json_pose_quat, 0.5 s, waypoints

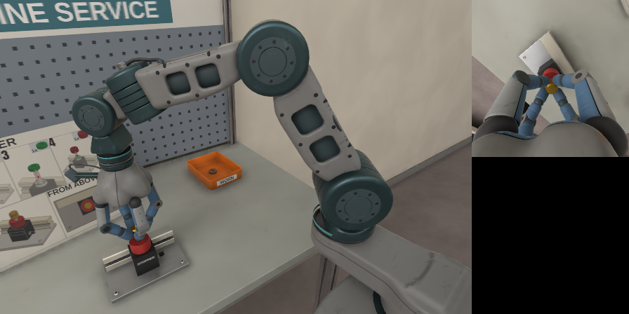R 480 351 118, 0 0 -100, 15 -99 0, 16, tips 0 -16 156, 19 0 156, 0 19 157, -16 0 156. Base. Camera -12 397 515, 75 -46 -47, -54 -84 -4
{"arm": {"position": [0.480, 0.351, 0.118], "rotation": [0.002, -0.997, -0.075, -0.001], "gripper": 0.016, "thumb": [0.000, -0.016, 0.156], "index": [0.019, 0.000, 0.156], "middle": [0.000, 0.019, 0.157], "ring": [-0.016, 0.000, 0.156]}, "base": [0.000, 0.000, 0.000]}

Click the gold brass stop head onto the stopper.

{"arm": {"position": [0.480, 0.351, 0.116], "rotation": [0.000, -0.997, -0.071, 0.001], "gripper": 0.023, "thumb": [0.000, -0.021, 0.156], "index": [0.024, 0.000, 0.157], "middle": [0.000, 0.024, 0.157], "ring": [-0.021, 0.000, 0.156]}}
